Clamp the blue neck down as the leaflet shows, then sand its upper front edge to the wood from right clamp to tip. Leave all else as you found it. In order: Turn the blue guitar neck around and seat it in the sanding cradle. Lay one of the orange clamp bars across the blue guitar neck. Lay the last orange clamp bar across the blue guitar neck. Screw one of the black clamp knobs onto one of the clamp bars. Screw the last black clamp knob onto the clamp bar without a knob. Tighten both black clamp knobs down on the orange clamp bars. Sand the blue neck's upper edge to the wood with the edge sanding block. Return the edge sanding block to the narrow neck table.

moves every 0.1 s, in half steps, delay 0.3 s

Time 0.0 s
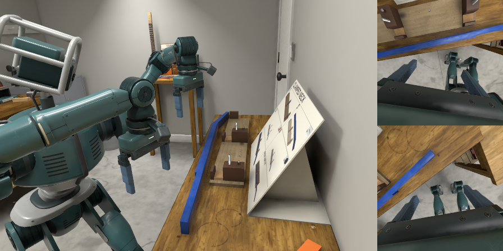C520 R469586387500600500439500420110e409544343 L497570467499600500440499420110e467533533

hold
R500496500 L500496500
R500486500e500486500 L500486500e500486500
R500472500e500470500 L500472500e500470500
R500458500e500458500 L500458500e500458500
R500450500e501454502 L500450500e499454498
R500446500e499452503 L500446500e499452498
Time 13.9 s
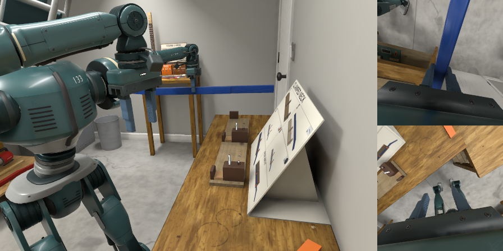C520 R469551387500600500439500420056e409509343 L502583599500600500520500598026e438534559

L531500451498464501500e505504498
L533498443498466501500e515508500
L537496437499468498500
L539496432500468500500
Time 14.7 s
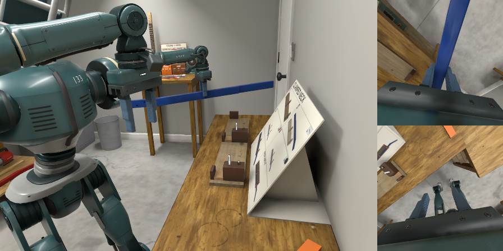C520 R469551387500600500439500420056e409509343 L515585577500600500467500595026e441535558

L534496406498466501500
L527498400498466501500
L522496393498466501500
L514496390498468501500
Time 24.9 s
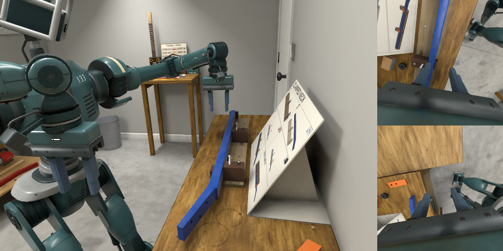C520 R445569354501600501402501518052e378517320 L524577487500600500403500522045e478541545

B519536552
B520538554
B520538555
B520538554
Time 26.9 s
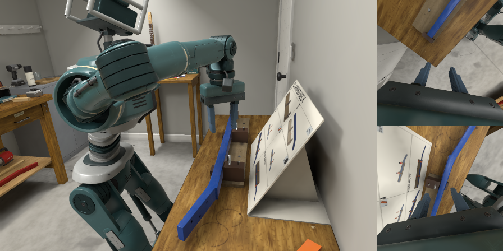C520 R518569419500600501403500474052e473516359 L533577572500600500402500478045e466541605

R481530423500554500500
R477536411500562500500
R476538408500568500500
R478538407500568500500
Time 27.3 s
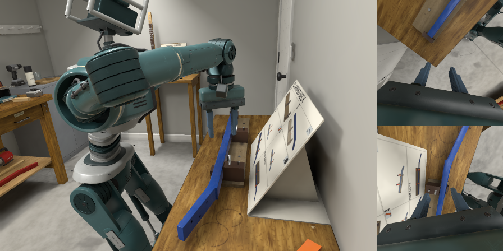C520 R517572412500600501400501491052e469518355 L533577572500600500402500478045e467541605

R478538407498568501500e430528466
R478538407498568501500e433526473
R478536407498568501500
R477538405500568500500
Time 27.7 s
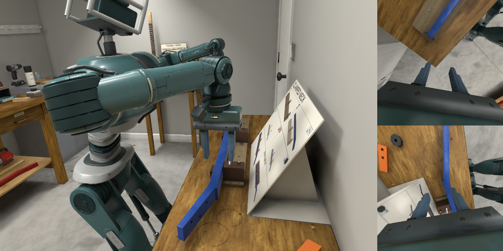C520 R512579393501600501408500539052e455525346 L533577572500600500402500478045e466541605

R477538405500568500500
R478538407498566501500
R478538407498568501500
R478538407498568501500
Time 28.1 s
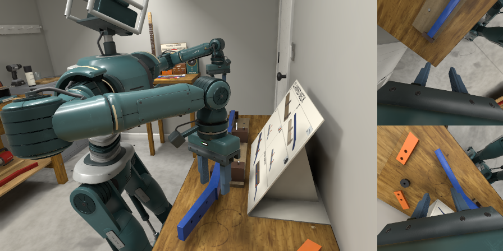C520 R507587373501600501438500578052e441532341 L533577572500600500402500478045e466541605

R478538407500568500500
R478536409500564500500
R481530423498554501500
R485522443497542499500
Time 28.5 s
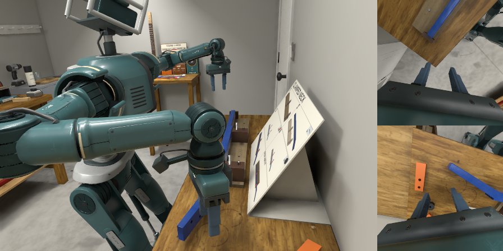C520 R502595353500600500482500598052e430538339 L533577572500600500402500478045e466541605

R493512470497524499500
R498504490
hold
hold
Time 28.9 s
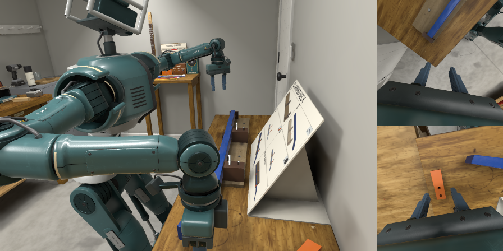C520 R499601339500600500520500598052e424541339 L533577572500600500402500478045e466541605

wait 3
R503518501
R505538502502500499500
R503550501
R503550501
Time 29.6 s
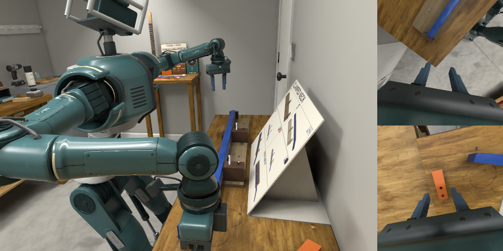C520 R499601338500600500520500598052e424541339 L533577572500600500402500478045e467541605

R501544502500500500500
R500534500
R499518498
hold
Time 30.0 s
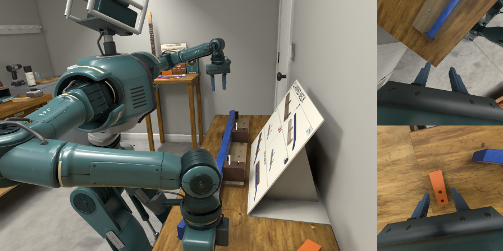C520 R500610339500600500520500598052e425541339 L533577572500600500402500478045e467541605

hold
R500500500500500500460
R501500502500500500460
R501500502500500500460
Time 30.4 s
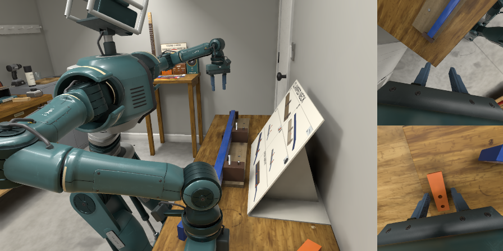C520 R499615339500600500520500598052e427542339 L533577572500600500402500478045e467541605

R500500500500500500460
hold
hold
hold
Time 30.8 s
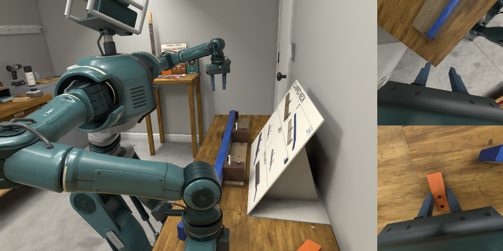C520 R500615339500600500520500598030e427542339 L533577572500600500402500478045e467541605

hold
R500470500
R502440505
R510422531
R516424559
R522436582e528478503
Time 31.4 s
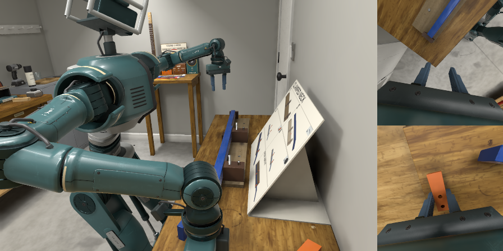C520 R499613339500600500520500598029e426542339 L533577572500600500402500478045e466541605

R526448596e541468503
R528454600500502500500e548466505
R528454600e553472507
R527454602e560470510
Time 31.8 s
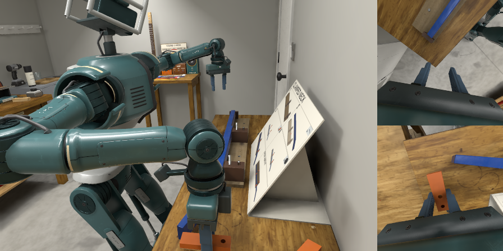C520 R503597352500600500520500598029e430537339 L533577572500600500402500478045e466540605

R527456602e564462515
R528456601
R528456601502502499500
R527456602
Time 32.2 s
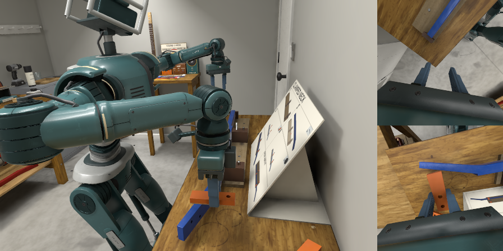C520 R508588370500600500521500598029e439532340 L533577572500600500402500478045e467541605

R527458602
R527466604
R528476606e578460557
R530488609
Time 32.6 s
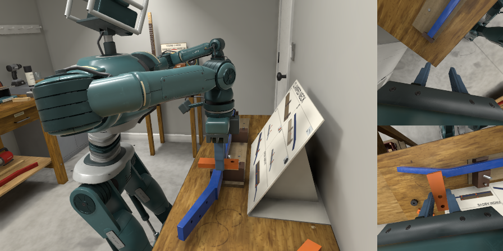C520 R514579391500600500522500598029e454524346 L533577572500600500402500478045e467541605

R530498609500502500500
R529510608
R529518608
R529526608e568496581
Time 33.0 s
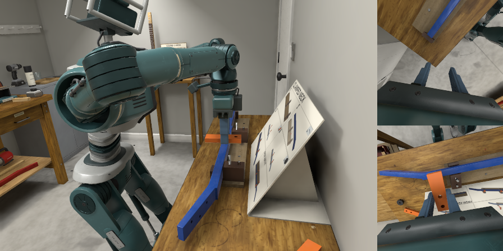C520 R520573414500600500522500598029e470516357 L533577572500600500402500478045e467541605

R528530606e560498585
R528530606502502499500
R528530606
R528528606
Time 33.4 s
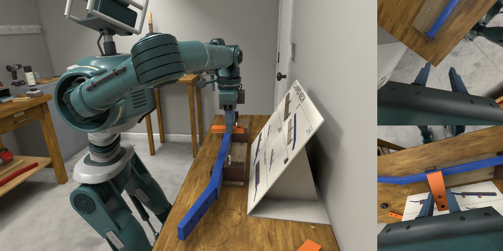C520 R526578439500600500523500597029e489514378 L533577572500600500402500478045e467541605

R528528606
R530528605
R528530601
R524524588501502497500
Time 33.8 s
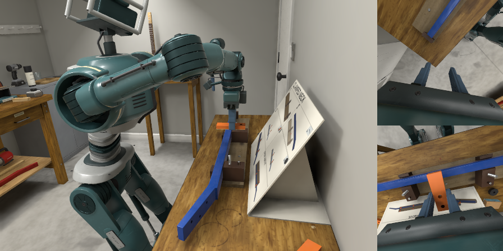C520 R532584461499600500524500597029e499518398 L533577572500600500402500478045e467541605

R518518564
R511510534
hold
hold
